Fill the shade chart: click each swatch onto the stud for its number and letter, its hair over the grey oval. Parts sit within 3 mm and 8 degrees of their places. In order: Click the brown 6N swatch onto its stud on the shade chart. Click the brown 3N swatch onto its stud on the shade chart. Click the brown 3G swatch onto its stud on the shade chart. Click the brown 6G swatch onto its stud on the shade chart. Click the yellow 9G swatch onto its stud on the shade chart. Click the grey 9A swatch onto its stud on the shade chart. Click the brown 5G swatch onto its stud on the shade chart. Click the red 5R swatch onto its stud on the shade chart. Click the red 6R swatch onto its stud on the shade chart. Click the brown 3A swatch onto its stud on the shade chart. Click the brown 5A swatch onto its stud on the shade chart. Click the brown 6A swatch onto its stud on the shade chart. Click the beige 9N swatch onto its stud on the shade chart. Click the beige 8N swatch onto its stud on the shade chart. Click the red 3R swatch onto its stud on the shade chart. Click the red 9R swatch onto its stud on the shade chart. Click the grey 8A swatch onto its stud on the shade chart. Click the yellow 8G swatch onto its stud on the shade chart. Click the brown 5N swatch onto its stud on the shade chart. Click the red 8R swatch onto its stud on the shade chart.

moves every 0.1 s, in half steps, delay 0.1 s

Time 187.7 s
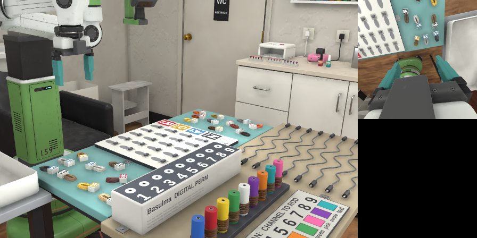C518 R425564525500600500436500423094e347517560

hold
R500496500
R500486500e500488500
R500474500e500474500
R500460500e500462500
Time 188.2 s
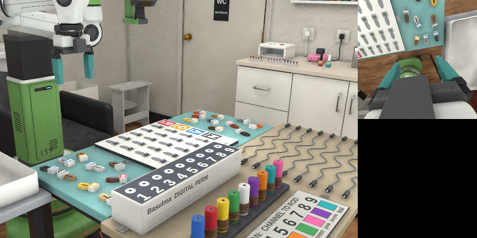C518 R425562525500600500436500423094e347516560

R500452500e500456500
R500448500e500452500
R499450502e500452500
R499452502e500452500
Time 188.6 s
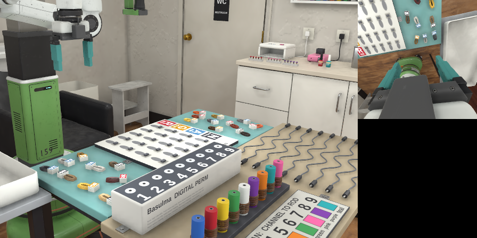C518 R425552525500600500436500423094e347507560

R500452500e500452500
R500452500e500452500
R500452500e500454500
R500456500e500456500
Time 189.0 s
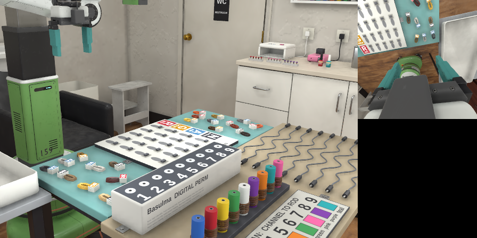C518 R425543525500600500436500423094e347497560

R500458500e500458500
R500458500e500458500
R500458500e500458500
R500458500e500458500
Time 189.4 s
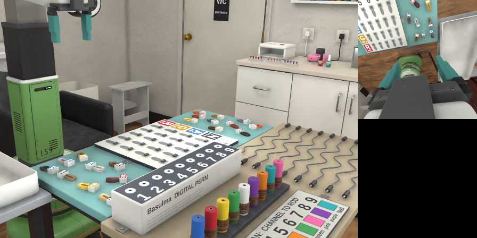C518 R425533525500600500436500423094e347488560

R500460500e500460500
R499466502e498464499
R499478502e498474499
R500492500e498490499
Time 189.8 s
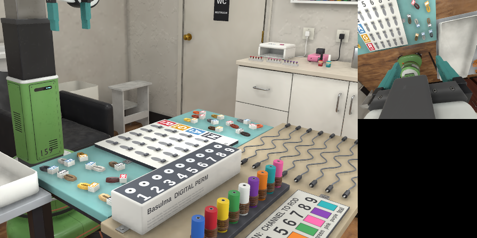C518 R425526525500600500436500423094e347480560

Re500498500
hold
hold
hold
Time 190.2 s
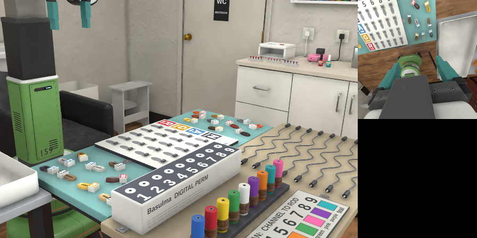C518 R425525525500600500436500423094e347478559

hold
B504498500
B512495500
B521491500
B527488499
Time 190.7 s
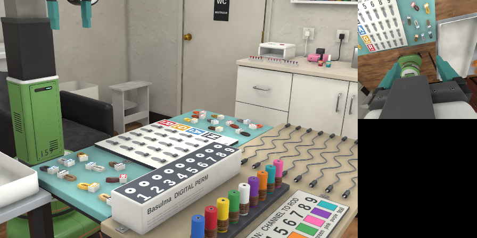C518 R426525523500600500436500423094e348478557

B529487499
B528488500
B522491500
B512495499
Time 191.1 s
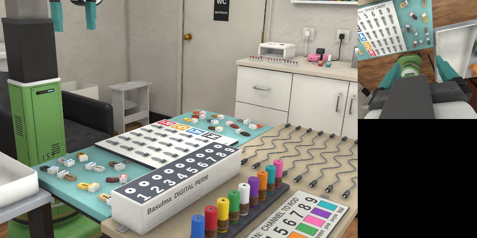C518 R433525510500600500436500423094e354478546

hold
hold
hold
hold
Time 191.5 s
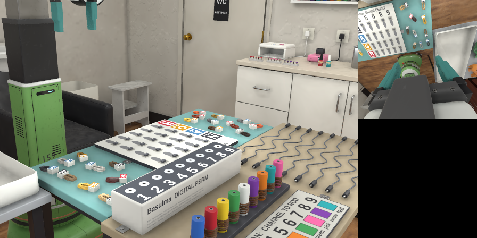C518 R433525508500600500436500423094e355478543

R499514497500500500460
R496534494500498500460
R491562490500496500460
R488584486
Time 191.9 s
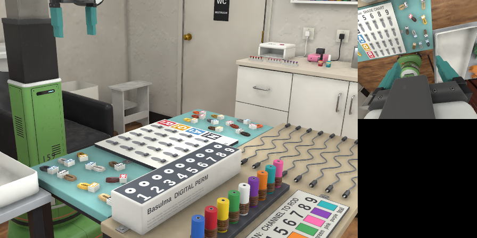C518 R433530507500600500437500422094e355480542

R487596484498496499460e488556502
R487600484498496499467
R486598483500496500500
R488598482500496500500
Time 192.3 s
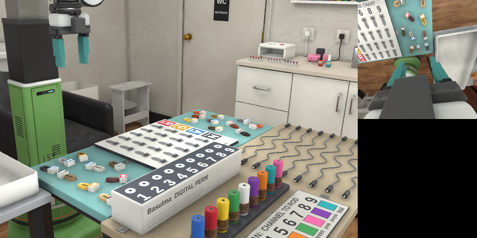C518 R430550504500600500439500421061e353492542

R487598484500496500500
R487600484498496499500e500556504
R486600483497496501500
R486598483497496501500
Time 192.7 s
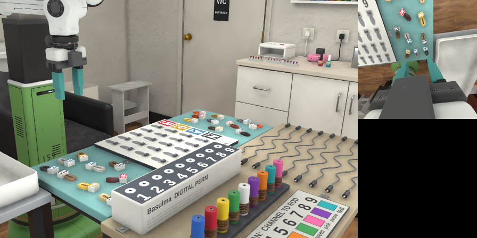C518 R427571500500600500442500419051e353506543

R487598484500496500500
R488598482500496500500
R488602482500496500500e511550505
R487606484498496499500e513550505
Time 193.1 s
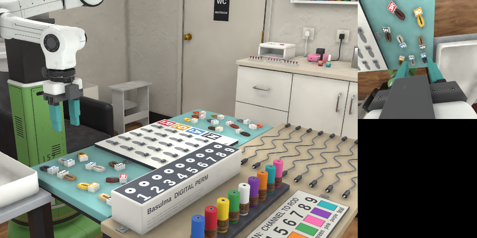C518 R425590497500600501444500417051e354518544

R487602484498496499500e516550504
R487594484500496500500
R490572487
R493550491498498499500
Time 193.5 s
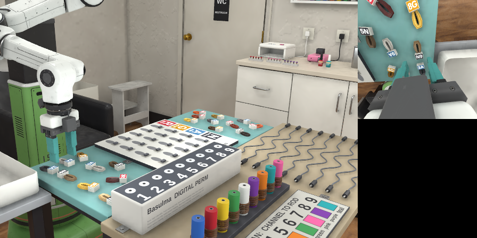C518 R422613493500600501446501416051e358528544

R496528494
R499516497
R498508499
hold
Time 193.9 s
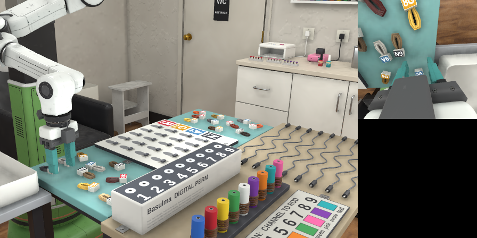C518 R421619492500600500447500415051e359532545

hold
hold
R522500509500504500479
R545500517500508500500
R560500521500510500500
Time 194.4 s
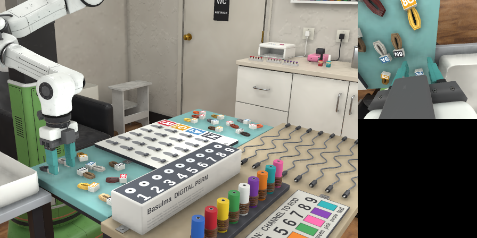C518 R421620492500600500446500416051e360533545

R560498521500510500500e529510482
R539500515e521504487
R517500507e509502495
hold
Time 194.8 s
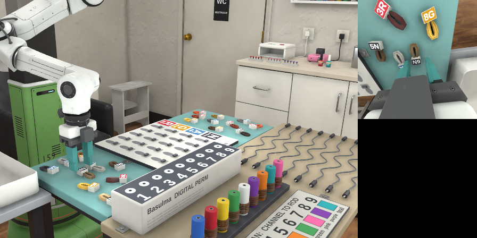C518 R434620496500600500441500419037e365536542

R500500500500500500500
hold
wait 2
R502504501500502500500
R503512499
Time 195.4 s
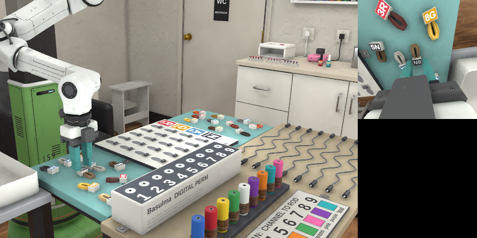C518 R434620497500600500441500419030e365536542

R501518498
R498520499
R500516500
R502512501
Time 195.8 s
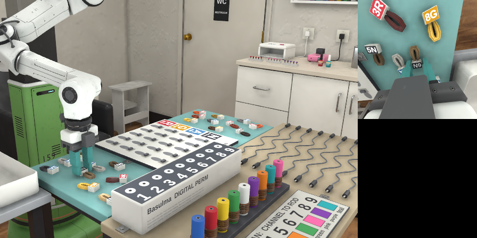C518 R434624496500600500440500420030e366538542

hold
hold
hold
R498500499500500500471
hold
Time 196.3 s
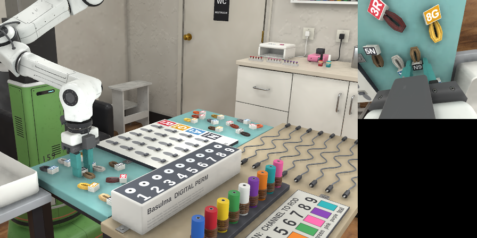C518 R434625496500600500440500420030e367539542

hold
hold
hold
hold
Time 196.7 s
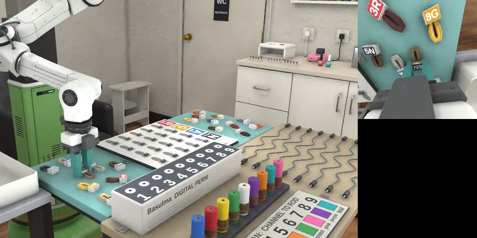C518 R434625496500600500440500420025e367539542

hold
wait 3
R501476503
R503454503
R516440509500488500500
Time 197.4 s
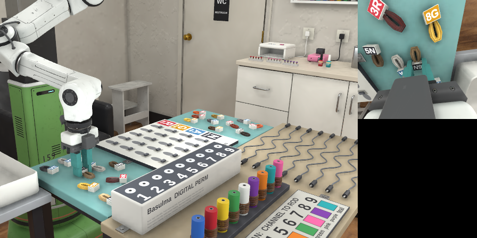C518 R434623496500600500440500420025e366538542

R532442516500470500500
R553452525500446500500
R565464532502426501500e531458459
R571478537502416501500e540462456
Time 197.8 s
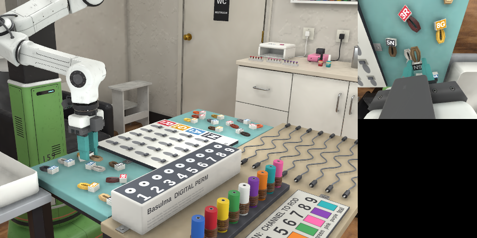C518 R440612499500600500458500409025e367532539

R571486537500414500500e545470460
R571494537500412500500e551476463
R572498535500412500500e557478463
R571500537500414500500e560480467
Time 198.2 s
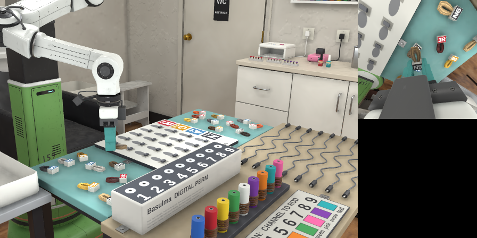C518 R455608507500600500519500402025e376525530

R569498536500414500500
R571498537501412498500
R571500537501412498500
R570500534500414500500
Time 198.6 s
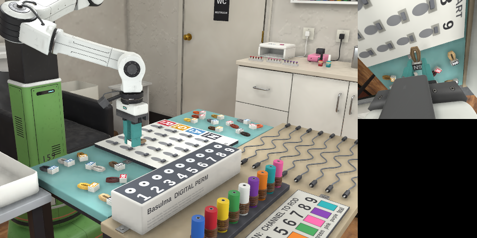C518 R470609515500600500574500432025e390521523

R570500534500414500500
R571500537500412500500e580478482
R571500537500412500500e582478485
R572502535500412500500e585482490
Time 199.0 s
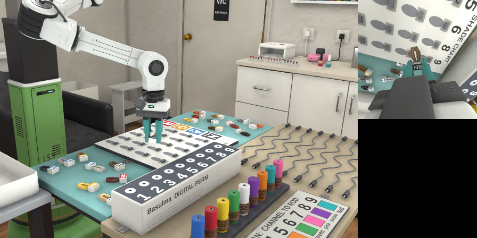C518 R485609522500600500599500490025e406517519

R571508537501414498500e582488496
R569516536501414498500
R568526535500418500500
R555534528500436500500
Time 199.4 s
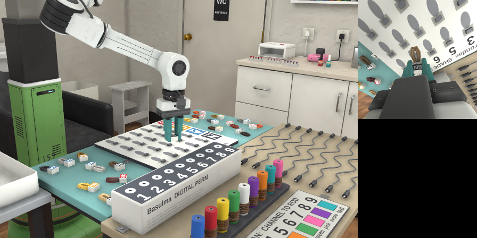C518 R500611530500600500586500550025e424514518

R539534521500458500500
R521526511499478497500
R509516504
R500510500
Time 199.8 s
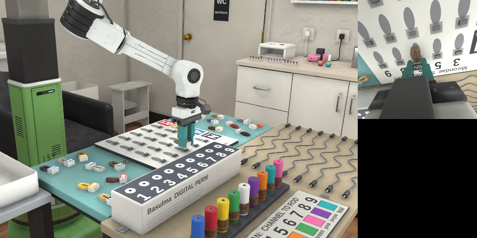C518 R509617534500600500564500577025e435518520

hold
hold
hold
hold
R499506502
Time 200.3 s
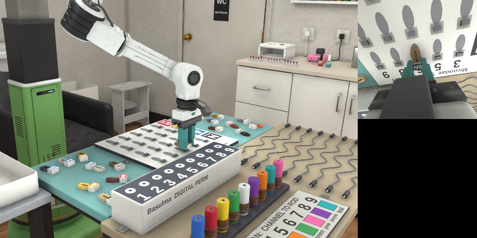C518 R509619534500600500564500577025e435519520

R498514504
R499514502
R500506500
R500504500
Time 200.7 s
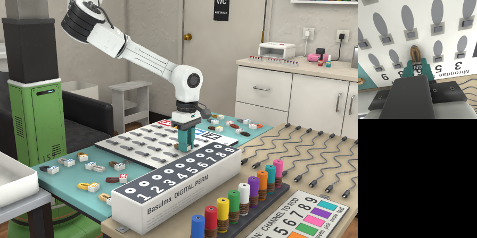C518 R509621535500600500564500577025e435520520

R499504502
hold
R498508499
R498514499
R500524500
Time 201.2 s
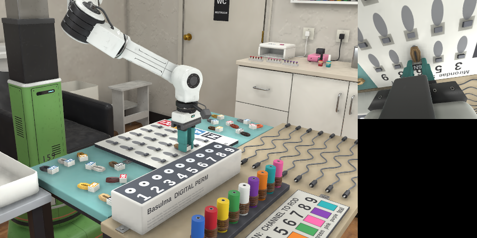C518 R509621535500600500564500577025e435520520

R500534500
R500540500
R500534500500500500500
R500530500
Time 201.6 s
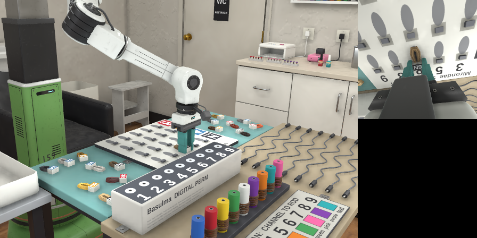C518 R509622535500600500564500577025e436521521

R500514500
R500498500
R500496500
R500494500e501490498
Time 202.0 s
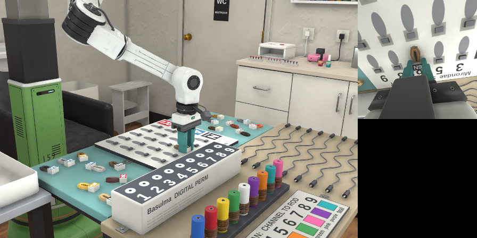C518 R509622535500600500564500577025e435521521

hold
hold
hold
R500494500
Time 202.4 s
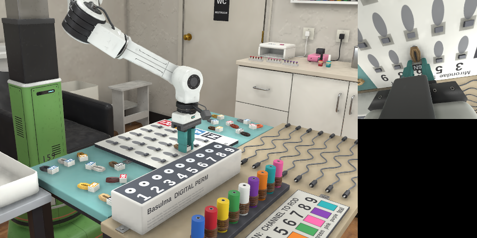C518 R509621535500600500564500577025e436520520

R500488500
R500492500
R500500500
R501506498
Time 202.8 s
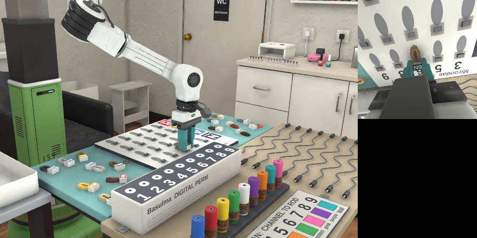C518 R509620535500600500564500577025e435519520

R501506498
R500504500
R498502504
R499504502
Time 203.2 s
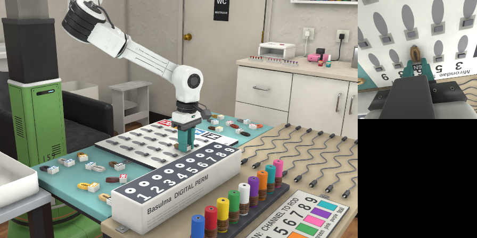C518 R509621534500600500564500577025e436520520

R498504499
R500510500
R500520500
R500526500
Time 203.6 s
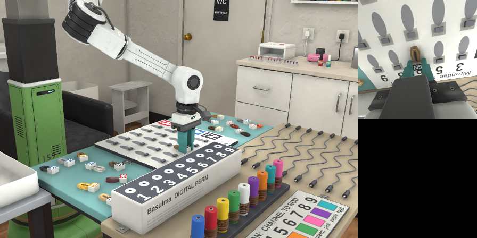C518 R509622535500600500564500577025e436521521

R500536500
R500536500
R500534500
R501502498
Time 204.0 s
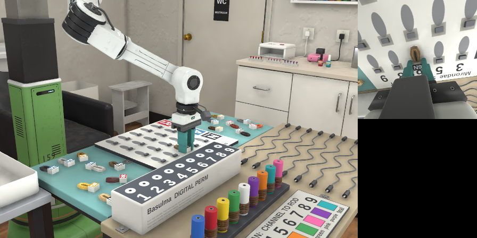C518 R509622535500600500564500577025e436521521

hold
hold
hold
hold
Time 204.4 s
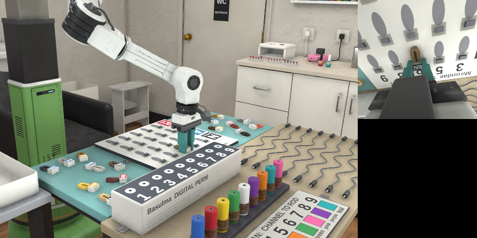C518 R509622535500600500564500577025e435521521

R503500499
hold
R503498499
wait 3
R503496499
hold
hold
R503500499499500497500
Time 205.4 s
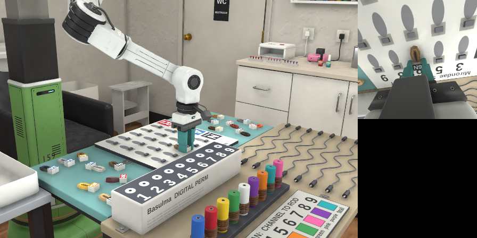C518 R509622535499600500564500577025e436521521

hold
hold
R503498499500500500510
R503498499500500500508
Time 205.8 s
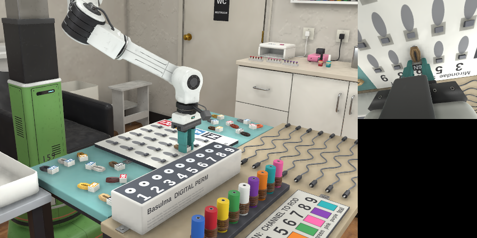C518 R509622535500600500564500577025e435521521

hold
hold
hold
hold
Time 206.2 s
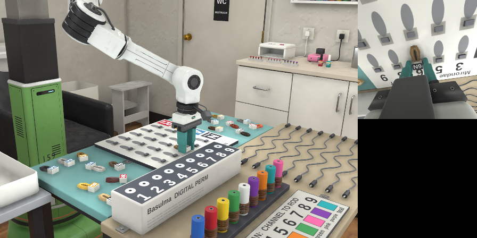C518 R509622535500600500564500577033e436521521

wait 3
R500498500
R500496500
hold
R497498501
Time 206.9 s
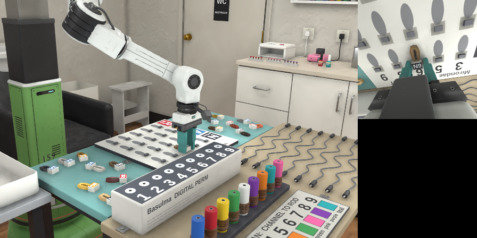C518 R509621534500600500564500577033e436521521

hold
hold
hold
R500498500497500497500
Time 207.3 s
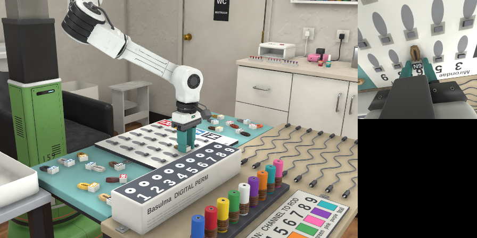C518 R509621535500600500564500577033e435520521

R500498500494500493500
R500498500494500493500
R500498500496500494500
hold
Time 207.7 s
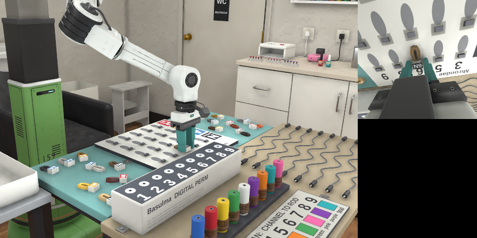C518 R509621535504600497564500577033e433521520

R500500500
hold
hold
hold
R500500500500500500468
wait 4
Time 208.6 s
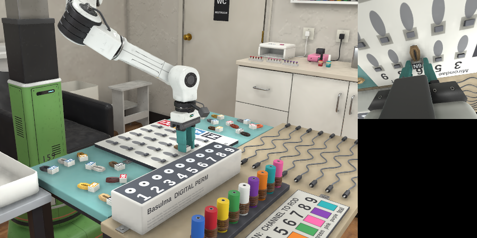C518 R509621535505600496564500577033e433521520

hold
hold
hold
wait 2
R498494499504500506500
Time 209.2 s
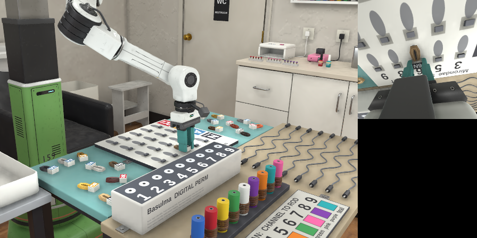C518 R509621535505600496564500577025e433521520

R498488499507500509500
R500486500506500507500
R501488503
hold
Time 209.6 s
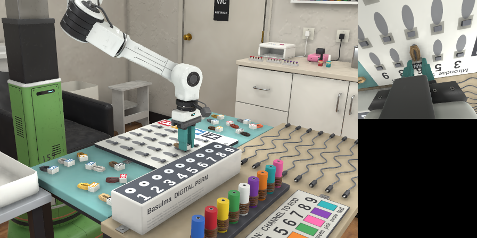C518 R509619534501600500564500577025e435519520

hold
hold
R498504499
R499510497
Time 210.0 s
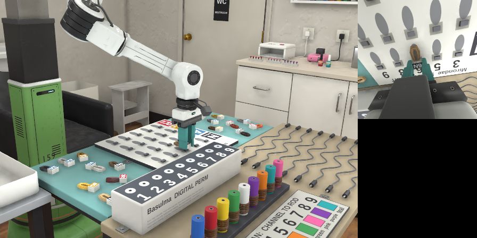C518 R509618535500600500564500577025e435519520

R501510498
R502508501
hold
R499502502
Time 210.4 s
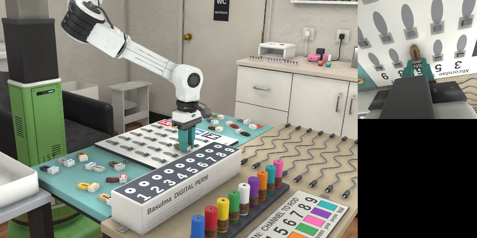C518 R509620534500600500564500577025e435520520

R497504501
R498504499
R498508499
R500514500
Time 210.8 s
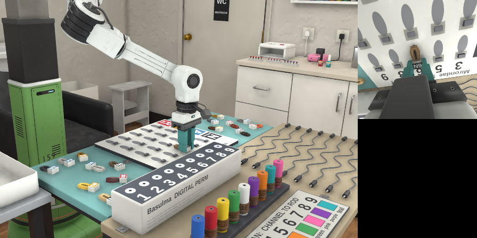C518 R509621534501600500564500577025e435521520

R500518500
R500522500
R500522500
R500520500
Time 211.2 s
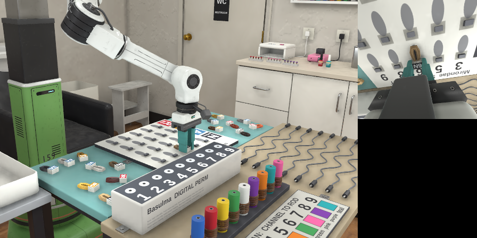C518 R509621534501600500564500577025e435521521

R498512499
R498504499
hold
R500502500
hold
hold
R500500500
R500498500
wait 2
R500498500499500502512
hold
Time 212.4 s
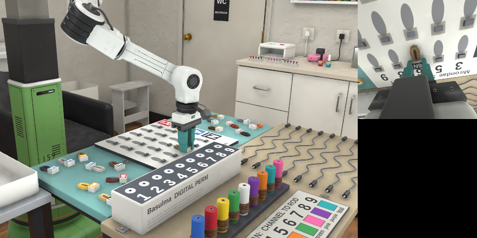C518 R509621534501600500564500577025e435521521

hold
hold
hold
hold
